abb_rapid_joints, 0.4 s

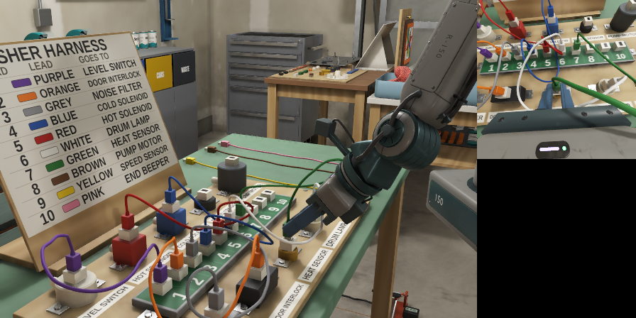R joints -56 32 -25 127 -79 29 -39, 516 142 72, 59 -38 -71, -53 -85 1, 15. Torso joints 524. Base. Camera 672 871 417, -9 -95 -30, -100 9 0
MoveAbsJ [-55.7,31.9,-24.6,126.6,-78.9,28.7,-38.9], vmax, fine, tool0;
g_MoveTo 14.8;
Set_torso [523.9];
Set_base [0.0,0.0,0.0];

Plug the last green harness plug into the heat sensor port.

MoveAbsJ [-55.2,33.5,-24.8,126.4,-80.6,27.1,-36.7], vmax, fine, tool0;
g_MoveTo 0.0;
Set_base [0.1,0.0,0.0];
